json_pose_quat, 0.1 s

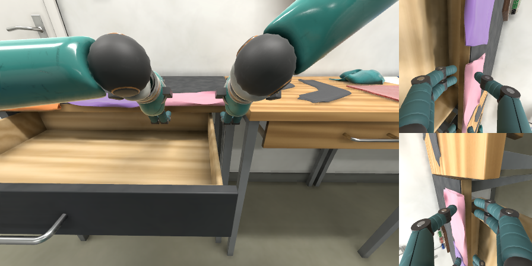R 606 -77 804, 86 2 -51, -51 -1 -86, 31, tips 0 -25 146, 12 24 147, -12 24 147. L 609 98 805, 86 0 -50, 50 0 86, 32, tips 0 25 146, 12 -24 146, -12 -24 147. Base. Head 0 29. Camera 188 0 945, 88 0 -48, 0 -100 0
{"right": {"position": [0.606, -0.077, 0.804], "rotation": [0.354, -0.620, 0.607, -0.349], "gripper": 0.031, "thumb": [0.000, -0.025, 0.146], "index": [0.012, 0.024, 0.147], "middle": [-0.012, 0.024, 0.147]}, "left": {"position": [0.609, 0.098, 0.805], "rotation": [0.353, 0.614, 0.612, 0.352], "gripper": 0.032, "thumb": [0.000, 0.025, 0.146], "index": [0.012, -0.024, 0.146], "middle": [-0.012, -0.024, 0.147]}, "base": [0.000, 0.000, 0.000], "head": [0.000, 0.498]}

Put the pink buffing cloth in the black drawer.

{"right": {"position": [0.619, -0.078, 0.805], "gripper": 0.032}, "left": {"position": [0.620, 0.098, 0.805], "rotation": [0.354, 0.614, 0.612, 0.351], "index": [0.012, -0.023, 0.146], "middle": [-0.012, -0.023, 0.147]}, "head": [-0.002, 0.498]}
